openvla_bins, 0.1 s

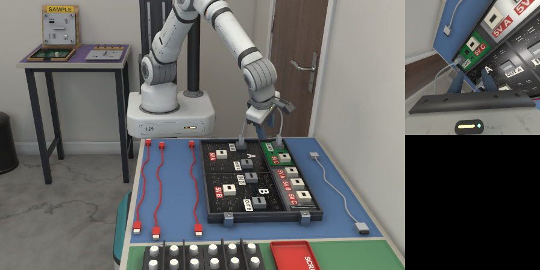R 191 -17 1214, 19 62 76, -59 69 -42, 43. Base. Camera 1460, 2 -90 -44

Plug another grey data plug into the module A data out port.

142 130 132 138 131 145 99 128 128 128
